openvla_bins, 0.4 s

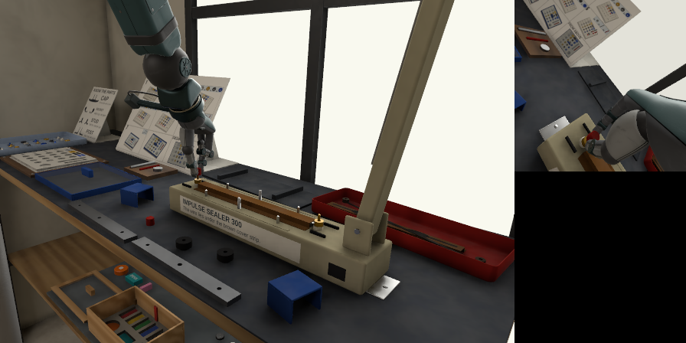R -123 -6 773, -3 96 29, 40 -25 88, 3, tips 16 33 124, 16 57 125, 6 45 63. Base. Camera 310, 3 -96 -28

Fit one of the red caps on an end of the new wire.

128 135 130 128 128 128 0 129 137 124 130 120 124 128 128 128 128 128 128
